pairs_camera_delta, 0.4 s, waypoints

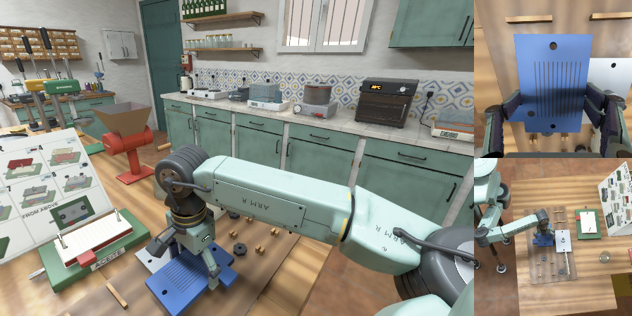R -89 234 481, -2 88 48, -75 -33 57, 99. Base. Camera 1368, 0 -90 -43

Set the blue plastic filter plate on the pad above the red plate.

position x=-128 y=-81 z=+28 rotation rx=+14.3 ry=-4.2 rz=+6.4 grip=-10 | base forward=+0 left=+0 turn_left=+0.0
